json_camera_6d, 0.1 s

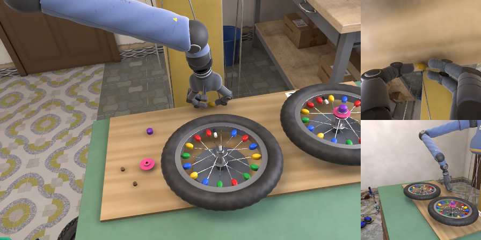R 115 -61 1181, 23 52 82, -96 -1 28, 29, tips 0 -26 159, 15 25 160, -15 25 160. Camera 789, -11 -73 -67
{"arm": {"position": [0.115, -0.061, 1.181], "rotation": [-0.156, 0.852, -0.500, -0.961, -0.014, 0.276], "gripper": 0.029, "thumb": [0.000, -0.026, 0.159], "index": [0.015, 0.025, 0.160], "middle": [-0.015, 0.025, 0.160]}}

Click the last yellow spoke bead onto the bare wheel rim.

{"arm": {"position": [0.116, -0.056, 1.187], "rotation": [-0.157, 0.851, -0.501, -0.961, -0.014, 0.277], "gripper": 0.029, "thumb": [0.000, -0.026, 0.159], "index": [0.015, 0.025, 0.161], "middle": [-0.015, 0.025, 0.160]}}
